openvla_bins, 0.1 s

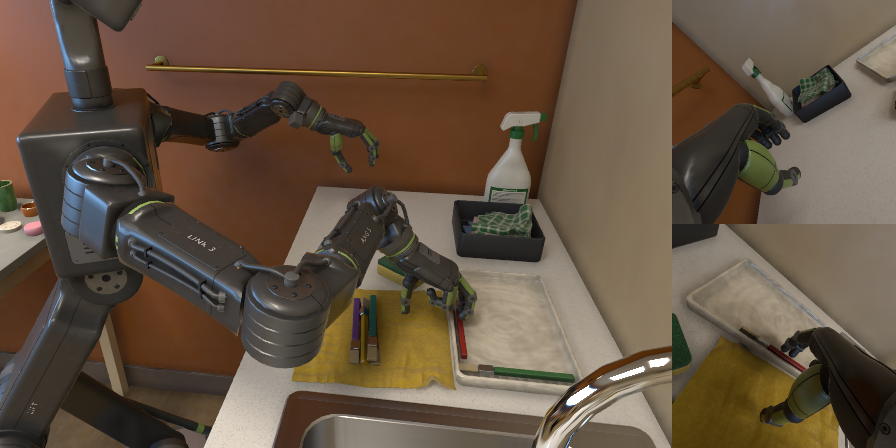R 172 149 880, 5 89 45, 99 2 -15, 83, tips 15 -2 124, 24 95 125, 7 96 125, -10 40 66, -22 39 60. L 56 -141 1178, 35 83 43, -94 30 17, 41, tips 15 -19 124, 21 -75 125, 4 -75 125, -13 -76 122, -28 -77 109. Base. Camera 1483, 0 -89 -46

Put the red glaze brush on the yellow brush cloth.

128 129 128 128 128 128 220 128 128 128 128 128 128 128 128 128 128 128 128 128 128 128 128 128 128 128 128 128 109 128 128 128 128 128 128 128 128 128 128 128 128 128 128 128 128 128 128
